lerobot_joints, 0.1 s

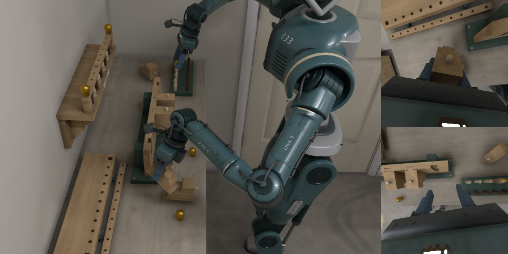R joints 82 65 -89 120 69 -72 47, 457 -258 224, 34 6 -94, 17 -98 0, 56. L joints 37 47 -46 110 41 -92 19, 480 262 143, 33 10 -94, -40 -89 -24, 44. Torso joints 484. Base. Camera 376 1169 1094, 1 -77 -64, -100 -3 2
{"right_j1.pos": 82.1, "right_j2.pos": 65.5, "right_j3.pos": -88.7, "right_j4.pos": 119.8, "right_j5.pos": 69.4, "right_j6.pos": -72.4, "right_j7.pos": 47.2, "right_grip.pos": 51, "left_j1.pos": 37.4, "left_j2.pos": 46.7, "left_j3.pos": -45.8, "left_j4.pos": 110.3, "left_j5.pos": 40.7, "left_j6.pos": -92.2, "left_j7.pos": 18.8, "left_grip.pos": 40, "t1.pos": 483.6, "forward.pos": 0.0, "left.pos": 0.0, "turn_left.pos": 0.0}

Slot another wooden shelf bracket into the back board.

{"right_j1.pos": 82.1, "right_j2.pos": 65.5, "right_j3.pos": -88.7, "right_j4.pos": 119.8, "right_j5.pos": 69.4, "right_j6.pos": -72.4, "right_j7.pos": 47.2, "right_grip.pos": 51, "left_j1.pos": 36.4, "left_j2.pos": 43.6, "left_j3.pos": -45.5, "left_j4.pos": 115.2, "left_j5.pos": 35.0, "left_j6.pos": -93.3, "left_j7.pos": 28.4, "left_grip.pos": 31, "t1.pos": 483.7, "forward.pos": 0.0, "left.pos": -0.1, "turn_left.pos": 0.0}
